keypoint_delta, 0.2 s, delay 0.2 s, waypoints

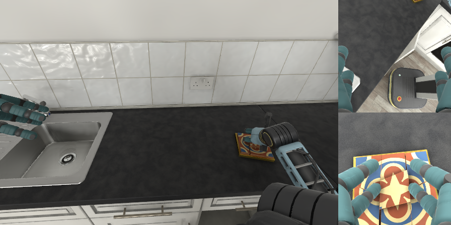R 377 471 477, 22 70 67, 95 0 -31, 38, tips 19 -27 131, 19 27 131, -19 27 131, -19 -27 131. L -299 210 270, 72 63 28, 59 -34 -73, 112, tips 19 66 131, 19 -66 131, -19 -66 131, -19 66 131. Base. Camera 520, 0 58 82, 100 0 0

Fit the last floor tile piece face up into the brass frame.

R500499500487500503512500495t500493500i500507500m500500499r500500498 L500500500500500499500500500 B500500500
